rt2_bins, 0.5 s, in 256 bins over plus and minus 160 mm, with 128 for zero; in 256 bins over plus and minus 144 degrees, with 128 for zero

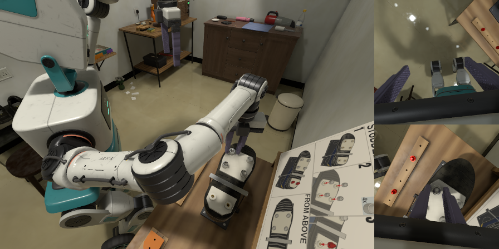R 536 -284 170, 0 1 -100, 89 -45 0, 28. L 433 81 387, 0 0 -100, 0 -100 0, 128. Base. Camera 251 -575 660, 25 67 -70, 93 -36 0

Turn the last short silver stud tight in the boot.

0 128 128 128 128 128 154 199 128 128 128 128 128 128 0 128 128 128
